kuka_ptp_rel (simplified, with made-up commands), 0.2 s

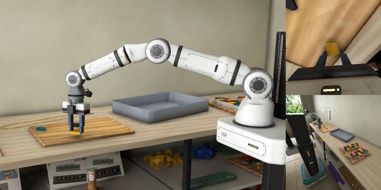R joints 38 68 48 0 64 105, 641 -455 46, 1 0 -100, -60 80 -1, 43. Torso joints 507. Base. Camera 1110 1018 492, -47 -86 -19, -88 47 1

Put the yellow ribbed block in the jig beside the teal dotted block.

PTP_REL {A1 0.87, A2 -4.35, A3 2.90, A4 0.04, A5 1.48, A6 -5.87}
GRIP(38.3)
